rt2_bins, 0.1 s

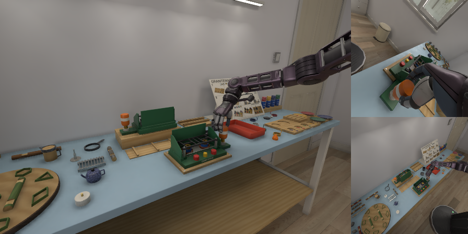R 510 -298 89, 0 0 -100, 25 97 0, 35, tips 13 16 104, 20 64 106, 5 63 105, -8 34 56, -18 33 50. Base. Camera 271 390 355, 56 -78 -29, -81 -58 -1

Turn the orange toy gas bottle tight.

0 128 128 128 128 128 106 149 128 130 128 128 125 128 128 125 128 128 128 128 128 128 128 128 128 128
